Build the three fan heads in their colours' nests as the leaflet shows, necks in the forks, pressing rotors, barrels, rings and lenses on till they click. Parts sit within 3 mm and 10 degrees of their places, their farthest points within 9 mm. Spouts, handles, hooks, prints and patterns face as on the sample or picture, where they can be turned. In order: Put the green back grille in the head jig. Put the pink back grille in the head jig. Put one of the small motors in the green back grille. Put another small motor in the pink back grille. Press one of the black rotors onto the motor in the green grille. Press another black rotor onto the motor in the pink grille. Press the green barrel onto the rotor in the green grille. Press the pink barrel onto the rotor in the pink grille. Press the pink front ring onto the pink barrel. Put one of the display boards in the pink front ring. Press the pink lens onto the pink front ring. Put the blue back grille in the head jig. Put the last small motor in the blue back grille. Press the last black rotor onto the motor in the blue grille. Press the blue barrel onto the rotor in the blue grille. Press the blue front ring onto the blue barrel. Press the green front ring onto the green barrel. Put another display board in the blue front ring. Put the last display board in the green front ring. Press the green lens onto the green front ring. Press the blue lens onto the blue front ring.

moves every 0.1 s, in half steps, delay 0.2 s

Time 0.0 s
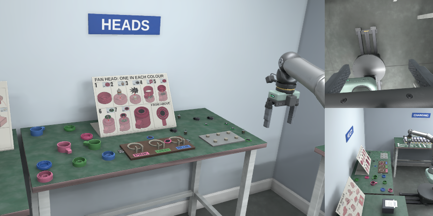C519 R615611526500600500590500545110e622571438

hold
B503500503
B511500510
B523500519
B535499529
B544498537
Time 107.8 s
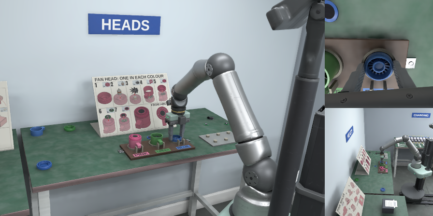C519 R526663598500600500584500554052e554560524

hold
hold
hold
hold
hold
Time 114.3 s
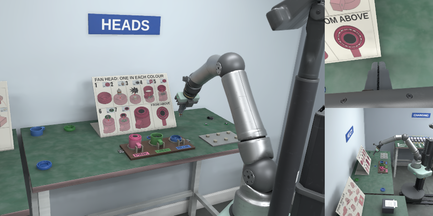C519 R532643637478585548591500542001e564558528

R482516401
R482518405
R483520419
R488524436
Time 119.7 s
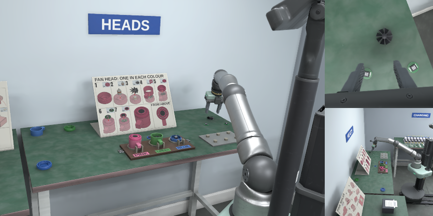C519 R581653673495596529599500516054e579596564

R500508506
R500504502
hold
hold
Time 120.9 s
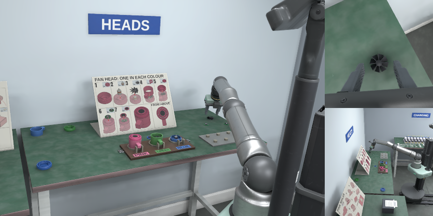C519 R582661688496589545600500509054e584614571

R500520500
R500516500
R498506500
hold
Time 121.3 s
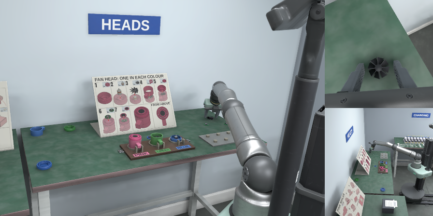C519 R582666689497588548600500507054e582614571

hold
R500500500500500500480
hold
hold
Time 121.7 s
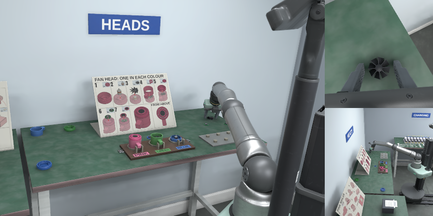C519 R582667689497588548600500507054e582615571

hold
R500498498
R494484490500500500493
R485468477500500500504
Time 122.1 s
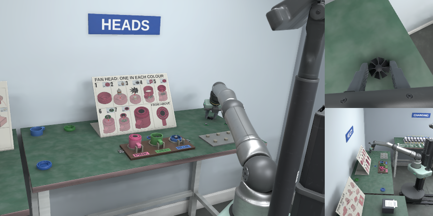C519 R582667689497588548600500507040e582615571

R472466457500502500500
R462476439500504500500
R453482424e444396440
R451486414498504500500
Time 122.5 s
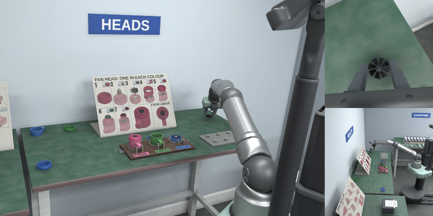C519 R577661682497588548600500507039e577601566

R447488410498504500500
R444490408498504500500
R444490408498504500500
R444490408498504498500
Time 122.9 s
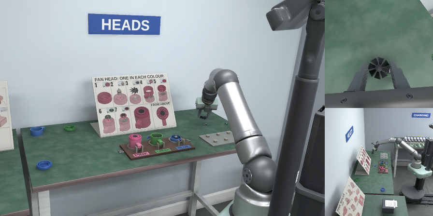C519 R564657661498587549600500504040e564575547

R445490410498506498500
R443490410
R445490410500504500500
R445488410500504500500
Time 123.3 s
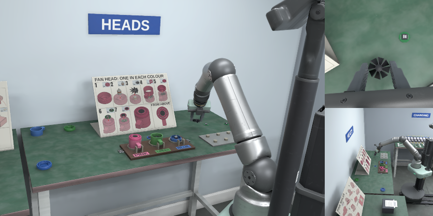C519 R553655643500588548600500500040e558566535

R443488410498504500500
R443488410498504500500
R445490410500504500500
R445490412500504500500
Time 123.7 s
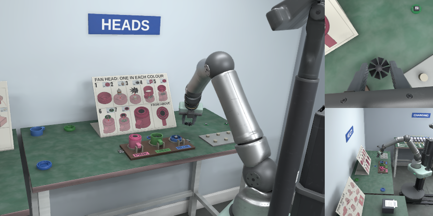C519 R541652623501588548600500498040e552558519

R449496420498504500500
R457504432498504500500
R470512451
R483516475
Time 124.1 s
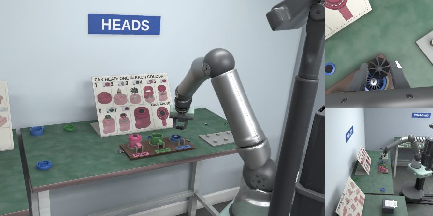C519 R529651604502588548600500495040e548553503

R494514492
R498506498
hold
hold
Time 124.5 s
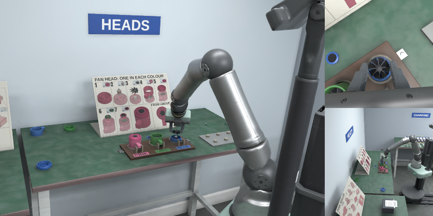C519 R526654599503588548600500494040e545553498

R500504500498502498490
R500506498496502498500
R500508498496500498500
R502512500496500500500
R500516500498500500500
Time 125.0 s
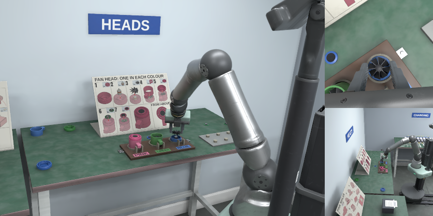C519 R526655599504589546600499493039e545553499

R500516500
R500514500
R502516500
R502522498
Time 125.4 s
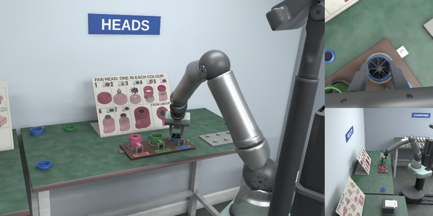C519 R526658599504589545600499493038e544554500

R502528498
R502532498
R502538498
hold
